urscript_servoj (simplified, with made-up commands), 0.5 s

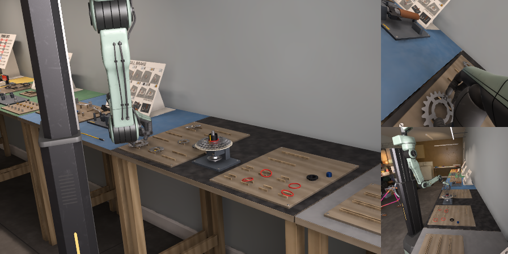R joints -87 10 92 -27 -77 49, 190 537 15, -1 0 -100, 79 62 0, 37, tips 20 18 137, 20 95 139, 8 53 89, -13 48 79. Torso joints 751. Base. Camera -66 -1510 691, 22 93 -29, 96 -26 -8
servoj([-1.5121, 0.1662, 1.6085, -0.4763, -1.3388, 0.8567])
rq_move(173)
set_thumb([0.020, 0.018, 0.137])
set_index([0.020, 0.095, 0.139])
set_middle([0.008, 0.053, 0.089])
set_ring([-0.013, 0.048, 0.079])
set_torso([0.751])
set_base([0.000, 0.000, 0.0000])

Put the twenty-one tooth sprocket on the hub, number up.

servoj([-1.5122, 0.1648, 1.5980, -0.4781, -1.3282, 0.8624])
rq_move(208)
set_thumb([0.020, 0.021, 0.135])
set_index([0.021, 0.091, 0.136])
set_middle([0.008, 0.052, 0.089])
set_base([0.000, 0.000, 0.0001])
